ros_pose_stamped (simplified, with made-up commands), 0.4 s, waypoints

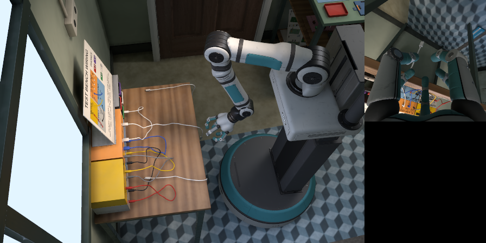R 388 -58 751, 56 1 -83, 32 92 22, 52, tips 0 -35 145, 32 -11 145, 20 27 145, -20 28 145, -33 -11 145. Base. Camera 626 781 2360, -5 -49 -87, -99 11 0
pose: {position: {x: 0.3877, y: -0.0578, z: 0.7506}, orientation: {x: 0.190, y: 0.937, z: 0.062, w: 0.286}}
gripper: {position: 0.0524}
thumb: {thumb_x: 0.0000, thumb_y: -0.0351, thumb_z: 0.1454}
index: {index_x: 0.0317, index_y: -0.0106, index_z: 0.1450}
middle: {middle_x: 0.0196, middle_y: 0.0268, middle_z: 0.1452}
ring: {ring_x: -0.0201, ring_y: 0.0277, ring_z: 0.1447}
little: {little_x: -0.0327, little_y: -0.0106, little_z: 0.1448}
base: {forward: 0.0000, left: 0.0000, turn_left: 0.000}

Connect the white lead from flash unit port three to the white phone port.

pose: {position: {x: 0.3890, y: -0.0586, z: 0.7308}, orientation: {x: 0.143, y: 0.946, z: 0.046, w: 0.286}}
gripper: {position: 0.0590}
thumb: {thumb_x: 0.0000, thumb_y: -0.0371, thumb_z: 0.1474}
index: {index_x: 0.0357, index_y: -0.0116, index_z: 0.1470}
middle: {middle_x: 0.0216, middle_y: 0.0308, middle_z: 0.1471}
ring: {ring_x: -0.0221, ring_y: 0.0307, ring_z: 0.1467}
little: {little_x: -0.0357, little_y: -0.0115, little_z: 0.1468}
